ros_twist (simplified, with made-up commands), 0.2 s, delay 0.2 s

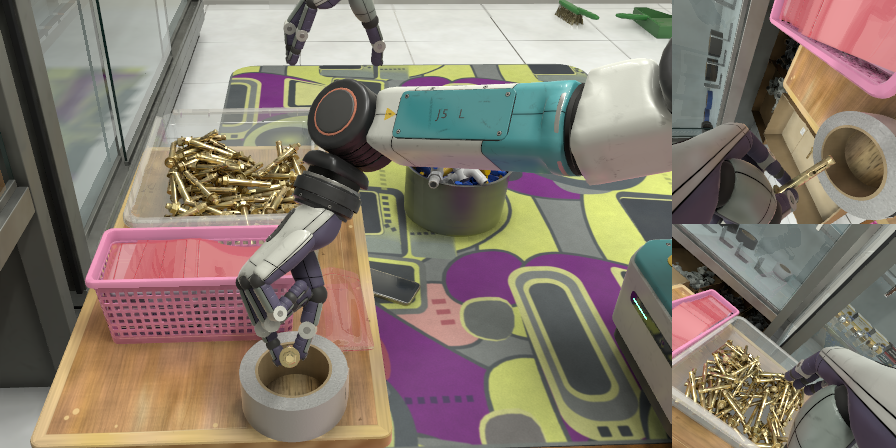R 608 -138 257, 0 0 -100, 100 0 0, 93, tips 15 -10 122, 21 103 119, 4 105 123, -13 105 119, -28 101 98. L 662 265 115, -22 52 -83, -97 -18 14, 0, tips 16 -45 121, 16 -65 122, 7 -34 71, -7 -28 64, -17 -31 57. Camera 650 750 585, -4 -83 -56, -100 5 1

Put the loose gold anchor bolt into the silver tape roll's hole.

right_twist: {linear: {x: 0.000, y: 0.000, z: 0.000}, angular: {x: 0.00, y: 0.00, z: 0.00}}
right_gripper: {position: 0.093}
right_thumb: {thumb_x: 0.000, thumb_y: 0.000, thumb_z: 0.000}
right_index: {index_x: 0.000, index_y: 0.000, index_z: 0.000}
right_middle: {middle_x: 0.000, middle_y: 0.000, middle_z: 0.000}
right_ring: {ring_x: 0.000, ring_y: 0.000, ring_z: 0.000}
right_little: {little_x: 0.000, little_y: 0.000, little_z: 0.000}
left_twist: {linear: {x: 0.000, y: -0.003, z: 0.000}, angular: {x: 0.00, y: 0.00, z: 0.00}}
left_gripper: {position: 0.000}
left_thumb: {thumb_x: 0.000, thumb_y: 0.000, thumb_z: 0.000}
left_index: {index_x: 0.000, index_y: 0.000, index_z: 0.000}
left_middle: {middle_x: 0.000, middle_y: 0.000, middle_z: 0.000}
left_ring: {ring_x: 0.000, ring_y: 0.000, ring_z: 0.000}
left_little: {little_x: 0.000, little_y: 0.000, little_z: 0.000}
